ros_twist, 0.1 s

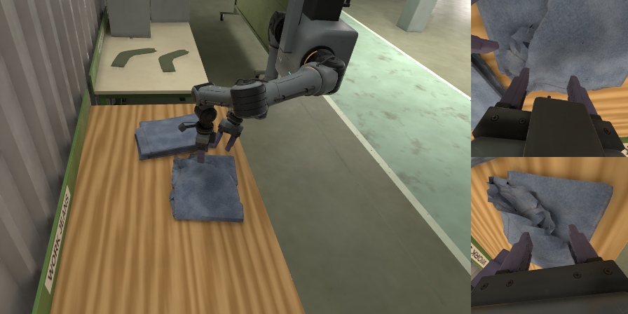R 333 66 916, 38 24 -89, -90 -12 -42, 60. L 429 151 944, 0 0 -100, 32 95 0, 65. Base. Camera 592 1172 1810, -22 -74 -64, -97 19 12

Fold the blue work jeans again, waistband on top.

right_twist: {linear: {x: 0.000, y: 0.000, z: 0.000}, angular: {x: 0.00, y: 0.00, z: 0.00}}
right_gripper: {position: 0.060}
left_twist: {linear: {x: -0.126, y: 0.061, z: -0.067}, angular: {x: 0.01, y: 0.03, z: -0.23}}
left_gripper: {position: 0.065}
cmd_vel: {linear: {x: 0.000, y: 0.000}, angular: {z: 0.00}}
